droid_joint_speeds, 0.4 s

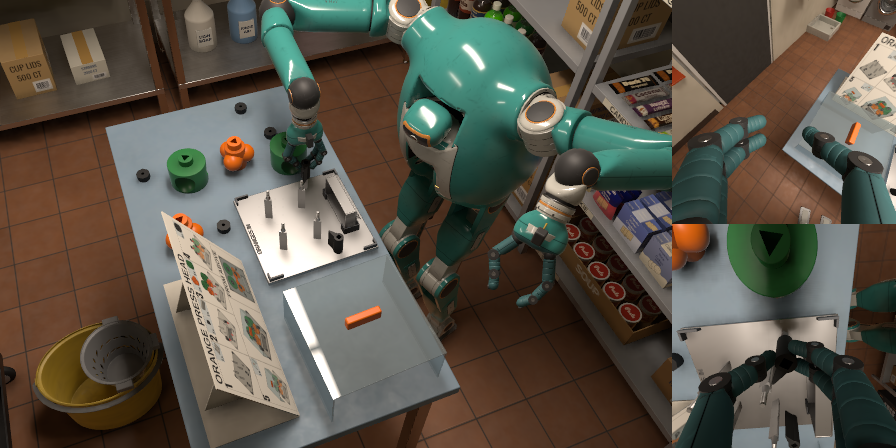R joints 85 58 -69 114 -88 90 89, 400 -151 112, -1 -1 -100, -96 28 1, 13, tips 0 -16 145, 12 13 146, -12 16 146. L joints 75 119 -46 112 -86 71 -49, 424 503 380, 65 20 -74, 31 -95 1, 39, tips 0 29 146, 12 -27 147, -12 -27 147. Torso joints 488. Base. Camera 1070 797 1376, -39 -47 -79, -80 60 3

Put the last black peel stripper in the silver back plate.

[-0.06, 0.03, 0.02, 0.01, -0.01, -0.07, -0.14, 1.00, 0.000, 0.000, 0.000, 0.000, 0.000, 0.000, 0.000, 0.000, 0.000, 0.00, 0.00, 0.00, 0.00, 0.00, 0.00, 0.00, 0.68, 0.000, 0.000, 0.000, 0.000, 0.000, 0.000, 0.000, 0.000, 0.000, 0.000, 0.000, 0.000, 0.000]
